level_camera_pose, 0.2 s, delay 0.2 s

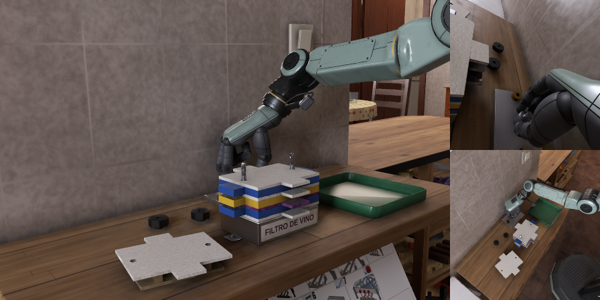R 36 252 923, 0 100 0, -100 0 -4, 16, tips 20 39 148, 31 73 149, 7 74 150, -14 52 67. Camera 286, -1 19 98, 100 3 0
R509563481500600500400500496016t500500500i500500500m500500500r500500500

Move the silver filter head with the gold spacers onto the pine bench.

R509563481500600500400500496031t500490500i500510500m500509500r500499503
